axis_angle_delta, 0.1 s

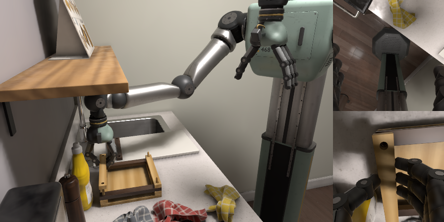R 683 -376 997, 0 1 -100, -85 52 0, 18, tips 0 -19 144, 23 16 146, 0 16 146, -23 16 146. L 406 63 1327, 0 0 -100, 0 -100 0, 126, tips 0 76 145, 23 -74 147, 0 -74 147, -23 -74 147. Base. Camera 1057 343 1465, -66 -67 -33, -71 70 -1

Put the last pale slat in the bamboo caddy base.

right position: 0.0 -0.1 -0.5; rotation: 0.07 0.09 -0.99 0.5; gripper: 0.3; thumb: 0.0 2.5 -1.1; index: 0.0 -1.5 -0.7; middle: 0.0 -1.6 -0.7; ring: 0.0 -1.5 -0.6
left position: 0.0 0.0 0.0; rotation: -0.55 -0.83 -0.01 0.1
base: 0.0 0.0 0.0
